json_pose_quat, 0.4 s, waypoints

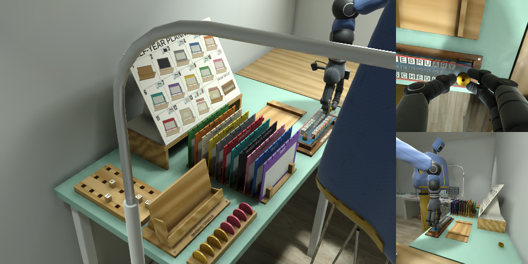R 607 -393 74, 0 0 -100, 43 -90 0, 19, tips 0 -22 176, 15 20 178, -15 20 178. Base. Camera -278 716 856, 71 -44 -56, -53 -85 0
{"arm": {"position": [0.607, -0.393, 0.074], "rotation": [0.002, -0.975, -0.220, 0.000], "gripper": 0.019, "thumb": [0.000, -0.022, 0.176], "index": [0.015, 0.020, 0.178], "middle": [-0.015, 0.020, 0.178]}, "base": [0.000, 0.000, 0.000]}

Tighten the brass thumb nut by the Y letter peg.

{"arm": {"position": [0.608, -0.394, 0.072], "rotation": [0.003, -1.000, 0.016, 0.001], "gripper": 0.000, "thumb": [0.000, -0.007, 0.171], "index": [0.015, 0.009, 0.174], "middle": [-0.015, 0.007, 0.174]}}
